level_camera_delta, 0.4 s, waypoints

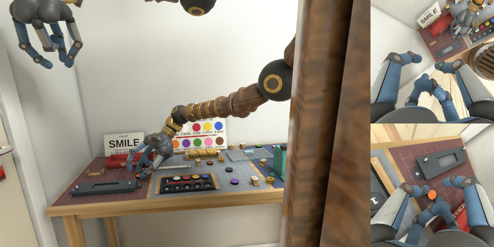R -198 381 724, -60 73 -32, -46 0 89, 30, tips 0 -22 179, 50 0 179, 0 27 179, 26 0 113. L -359 -46 596, -10 92 37, 96 0 26, 30, tips 0 22 179, 50 0 179, 0 -27 179, 26 0 114. Camera 402, -1 25 97, 100 6 0

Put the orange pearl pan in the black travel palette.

R500500500500500500489t500505499i500500500m500494497r500500501 L501499500500500501499t500500501i500500500m500500500r500500500
